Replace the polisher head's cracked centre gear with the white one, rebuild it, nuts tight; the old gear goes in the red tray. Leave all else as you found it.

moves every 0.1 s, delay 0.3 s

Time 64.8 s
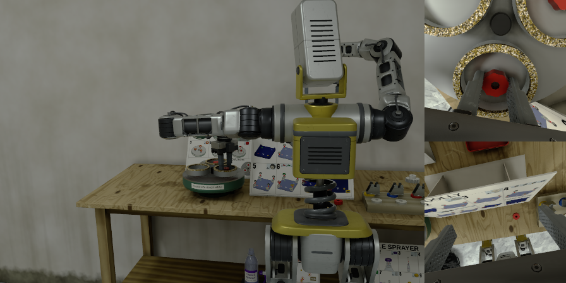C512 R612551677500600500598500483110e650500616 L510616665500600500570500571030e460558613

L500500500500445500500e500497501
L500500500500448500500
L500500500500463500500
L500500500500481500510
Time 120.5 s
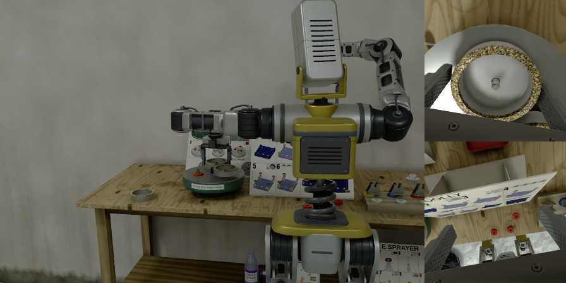C512 R612551677500600500598500483110e650500616 L501618694500600500591500459110e470555629

L500500500500500500460
L500500500500500500490
L500500500500500500490
L500500500500500500490
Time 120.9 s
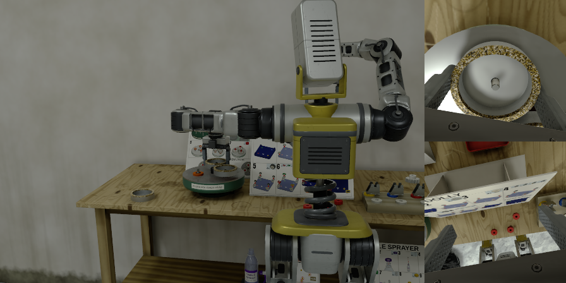C512 R612551677500600500598500483110e650500616 L501618694500600500591500459097e470555629

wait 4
L500495500
L500488500
L500479500e498490499
L498475500
L490477498500501500500
L480483496500503500500
L466491494500505500500
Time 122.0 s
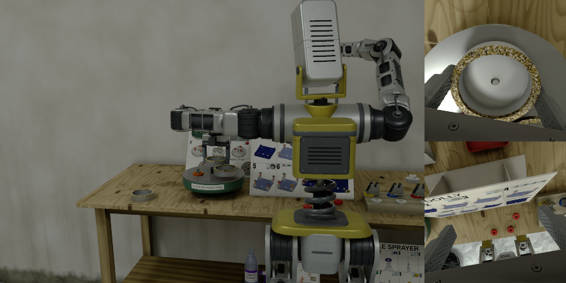C512 R612551677500600500598500483110e650500616 L501615694500600500591500459097e470554629

L456497491500506500500
L451501490500507500500
L449502490500507500500
L449505490500507500500
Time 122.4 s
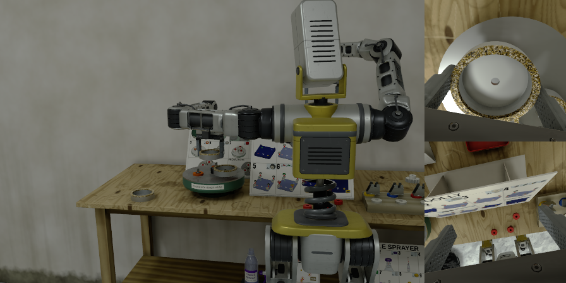C512 R612551677500600500598500483110e650500616 L492607692500600500589500455097e467552624

L450509490500507500500
L452514490500507501500
L455519491501507501500
L463527492500507501500
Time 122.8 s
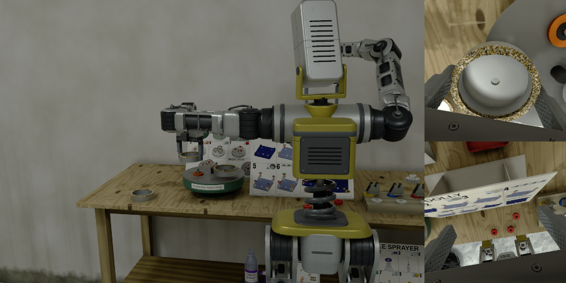C512 R612551677500600500598500483110e650500616 L470609688501600500584499446098e462553616

L472535494500507500500
L483542497500507500500
L490544498500506501500e505508510
L495539499500505501500
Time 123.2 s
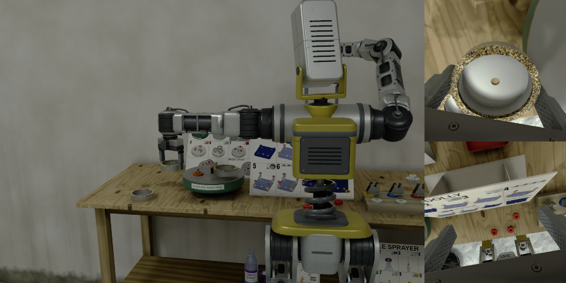C512 R612551677500600500598500483110e650500616 L450618684500600500578500437098e461554613

L498529500501503500500
L500518499
L500507500
L501501500
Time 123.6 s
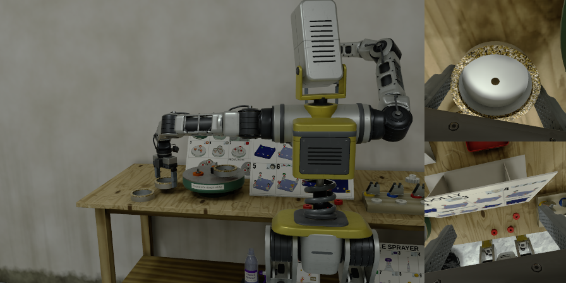C512 R612551677500600500598500483110e650500616 L445637683500600500572500430097e463559617

hold
L500499500
hold
hold
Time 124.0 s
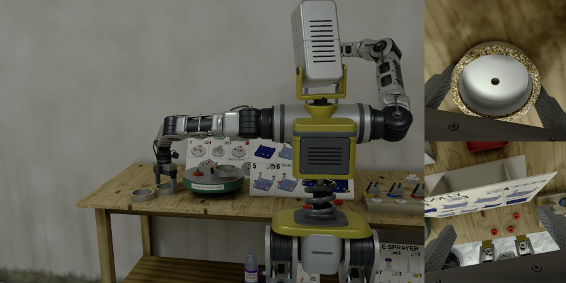C512 R612551677500600500598500483110e650500616 L444642683500600500571500430097e464561619

L500500500500501500512
hold
hold
hold
hold
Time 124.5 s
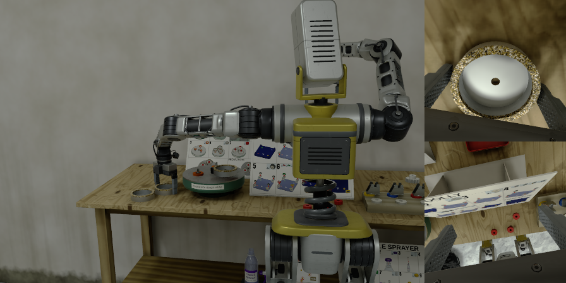C512 R612551677500600500598500483110e650500616 L444642683500600500570500429109e464561619

hold
L500493499
L500484499500499500500
L501474500500498500500
L503466500500497500500
L508459498500494500500
L513456496499492500500
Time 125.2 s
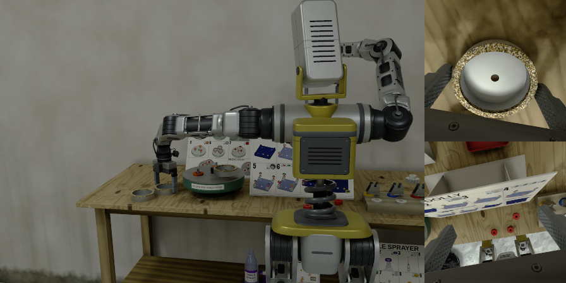C512 R612551677500600500598500483110e650500616 L445639683500600500571500429109e463559617

L521458495499491500500
L529464493500490500500
L537473490500489500500
L543481489500489499500
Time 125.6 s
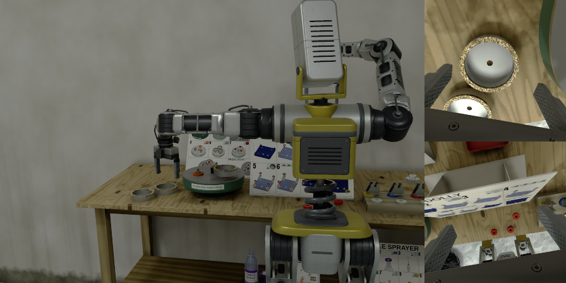C512 R612551677500600500598500483110e650500616 L447624682500600500575500434109e460555612

L548488488500490499500
L550493487499490499500
L550495487499490499500
L550496488499490499500
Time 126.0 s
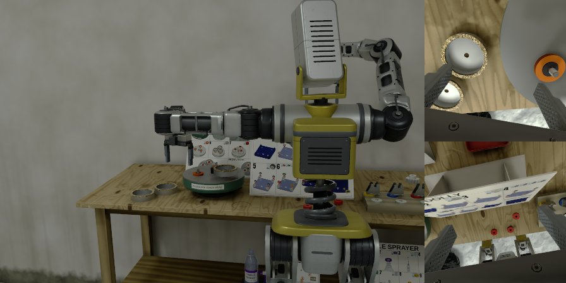C512 R612551677500600500598500483110e650500616 L463609678500600501586501449109e458553606

L551497487499490499500
L551497487500489499500
L547499488500489499500e505497514
Re501497500 L542502490499491499500e506496516
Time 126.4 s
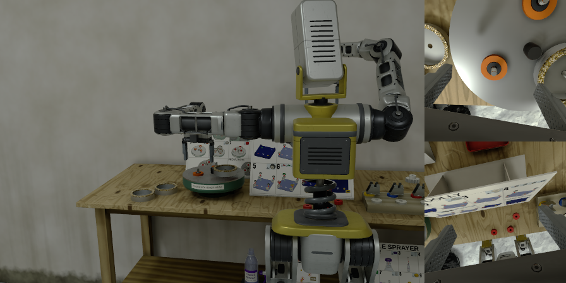C512 R612551677500600500598500483110e650500616 L485606672500600500593501462109e457552605

L531506492499492499500
L519508495500494500500
L508506498
hold
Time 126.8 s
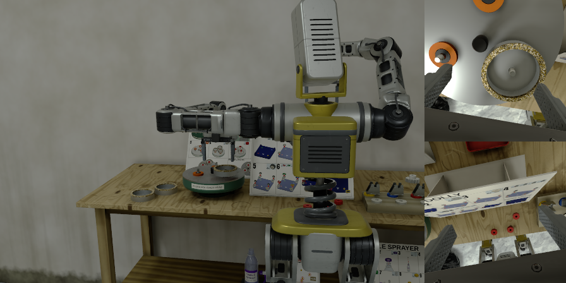C512 R612551677500600500598500483110e650499616 L505606667500600500597500477109e459552611

L500500500
hold
Re498506500 L500501500e500505500
L500504500
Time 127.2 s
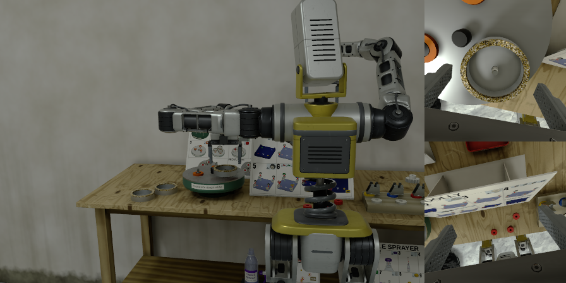C512 R612551677500600500598500483110e650499616 L510608666500600500598500482109e460552613

L500507500
L500510500
L500514500
L500516500
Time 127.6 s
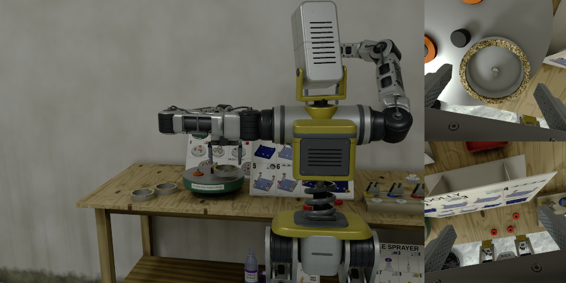C512 R612551677500600500598500483110e650501616 L510609665500600500598500482109e460554613

L500516500
L500512500
L500508500
L500505500
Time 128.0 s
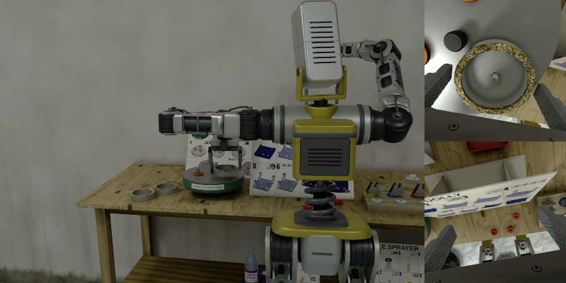C512 R612551677500600500598500483110e650501616 L510614665500600500598500482109e460554613

hold
hold
hold
L500499500500500500460
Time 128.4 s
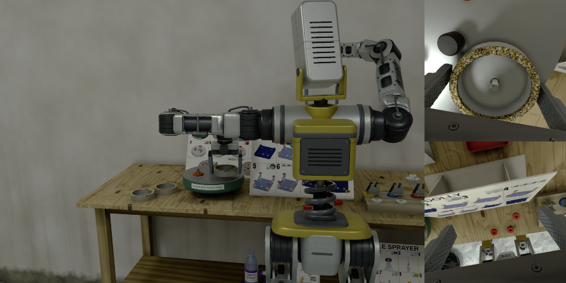C512 R612551677500600500598500483110e650501616 L510618665500600500598500482109e461555613

L500499500500500500460
L500500500500500500460
L500500500500500500490
L500500500500500500490
L500500500500500500490
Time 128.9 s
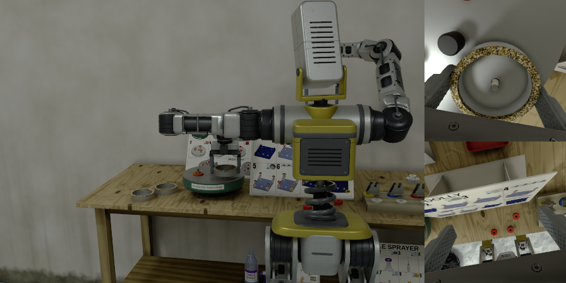C512 R612551677500600500598500483110e650501616 L510618665500600500598500482099e461555613

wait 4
L500495500
L500489500
L500480500
L499476500500499500500
L492477498500498500500
L482482497500497500500
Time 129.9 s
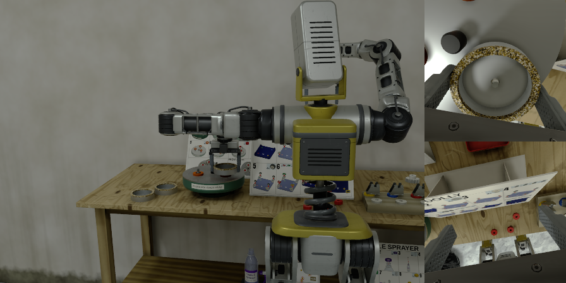C512 R612551677500600500598500483110e650501616 L510615665500600500598500482100e461555613

L469490494500495500500
L458496492500492500500
L452499490500491500500
L451500490500491500500
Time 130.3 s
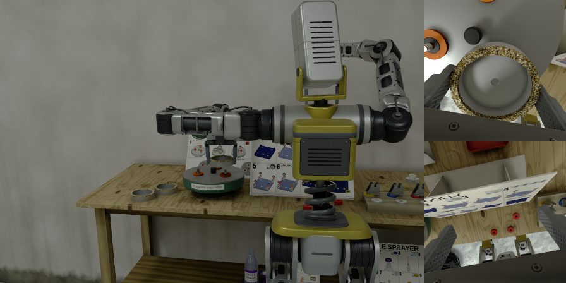C512 R612551677500600500598500483110e650501616 L504607665500600500599500486100e459553610

L451501490500491500500
L450502490500491500500
L451505491500491501500
L453509491500491501500
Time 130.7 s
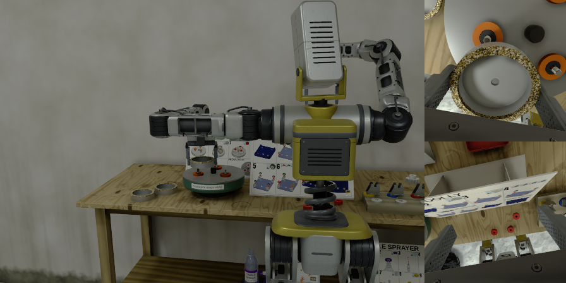C512 R612551677500600500598500483110e650501616 L483607660501600500600499499100e455553596

L455515491500491500500e499501487
L458521491500490500500e499502491
L467529494500490501500e499501497
L477536496500491501500e499501503
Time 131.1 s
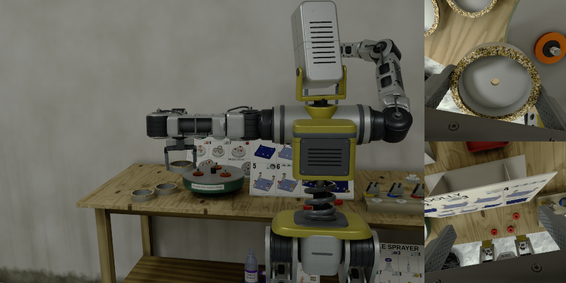C512 R612551677500600500598500483110e650501616 L462611657500600500599500513100e454552586

L489542497500492501500
L497544499500493500500
L500537500500495500500
L501528500500496500500
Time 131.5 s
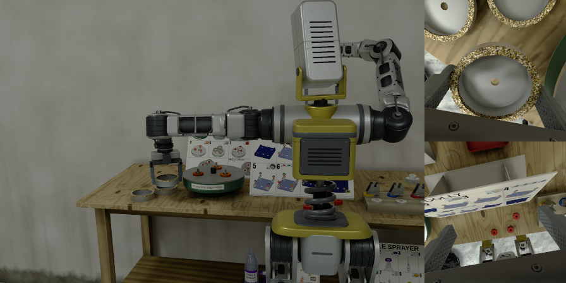C512 R612551677500600500598500483110e650500616 L449623654500600500597500526100e454552584

L502516500
L501507500
L500502500
hold
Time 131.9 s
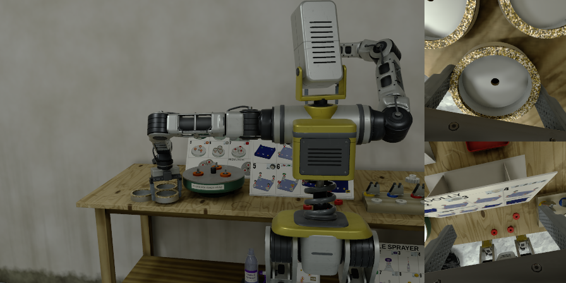C512 R612551677500600500598500483110e650500616 L448641654500600500594500534100e454553590

L501499500
hold
L501500500500500500510
hold
hold
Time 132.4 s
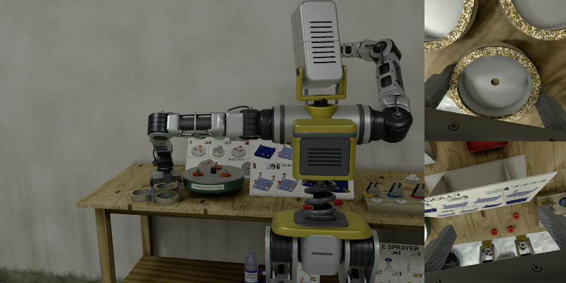C512 R612551677500600500598500483110e650500616 L448642654500600500594500534100e454553591

hold
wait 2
L500493500
L500485500
L500476499500501500500
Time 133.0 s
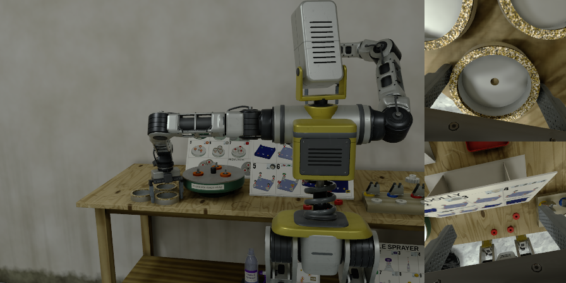C512 R612551677500600500598500483110e650500616 L449642654500600500594500534110e454553591

L500467500500503500460
L502461501500505500460
L506459501500507500460
L516463503500508500500
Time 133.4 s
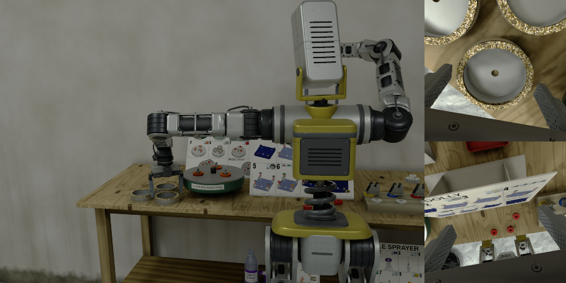C512 R612551677500600500598500483110e650500616 L449634654500600500594500533110e454553588

L527470505499509500500e499502500
L537479508499509500460e500504506
L544487509500509499486
L547490509500509499500
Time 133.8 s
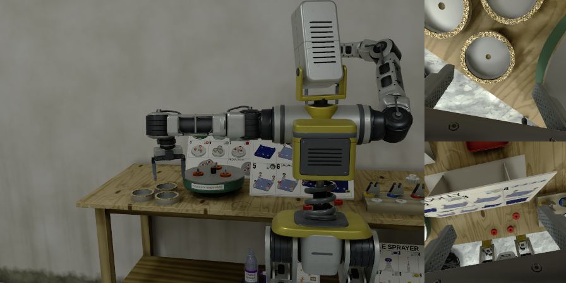C512 R612551677500600500598500483110e650500616 L454618655500600501597500523089e454551583

L548490509500509500500
L548491510500509500500
L548492510499509499500
L548493509499509499500
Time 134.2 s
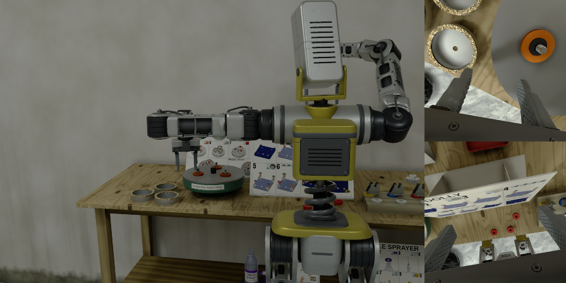C512 R612551677500600500598500483110e650501616 L473611659500600500600500509059e454552588

L547494509500509500500
L545497509500509500500
L540500508500508499500
L528505505500507499500
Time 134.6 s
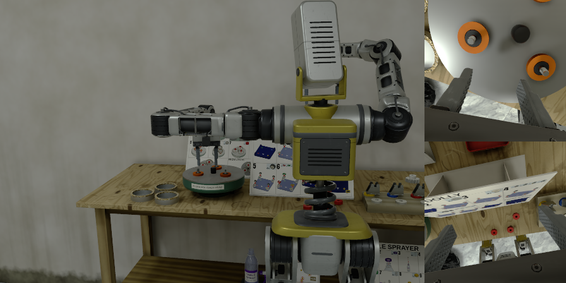C512 R612551677500600500598500483110e650501616 L494608662500600500600500495059e456553599

L516507503500505500500e504499512
L507505501e501498506
Le500499501
hold
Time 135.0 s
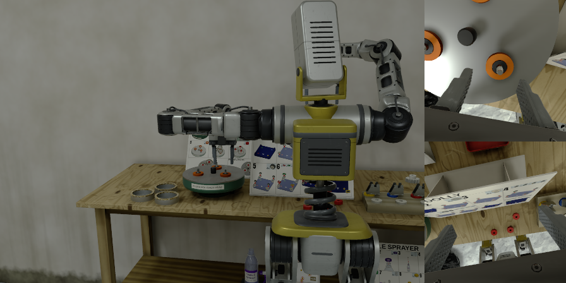C512 R612551677500600500598500483110e650501616 L509609665500600500599500484059e460554611

L500500500
L500501500
L500505500
L499510500
L499515500
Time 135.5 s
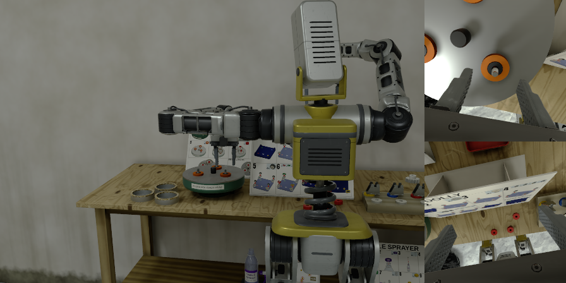C512 R612551677500600500598500483110e650500616 L510609665500600500599500483059e460554613

L500517500
L500517500
L500515500
L500511500
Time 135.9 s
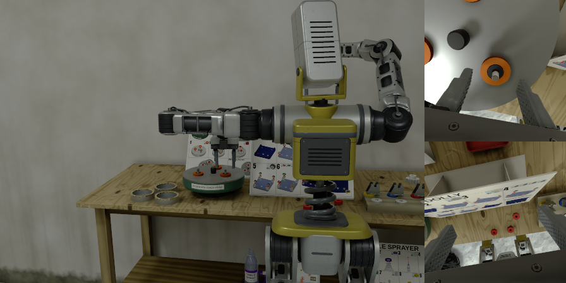C512 R612551677500600500598500483110e650500616 L510613665500600500599500483059e460554613

L500508500
hold
hold
hold
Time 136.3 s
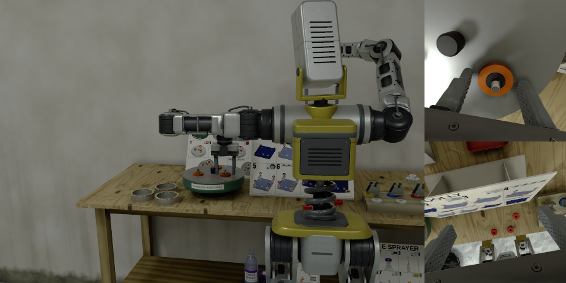C512 R612551677500600500598500483110e650500616 L510620665500600500599500483059e461556613

L500500500500501500481
hold
hold
hold
